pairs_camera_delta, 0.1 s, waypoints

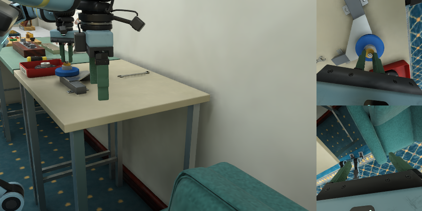R -129 -43 662, -3 94 35, 32 34 -88, 110. L -387 -195 1292, -4 94 35, -100 -5 1, 20. Base. Camera 380, 3 -94 -35

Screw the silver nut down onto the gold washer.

R: position x=+0 y=+0 z=+0 | L: position x=-1 y=+0 z=+1 rotation rx=-0.1 ry=+0.8 rz=-0.2 grip=-20 | base forward=+0 left=+0 turn_left=+0.0
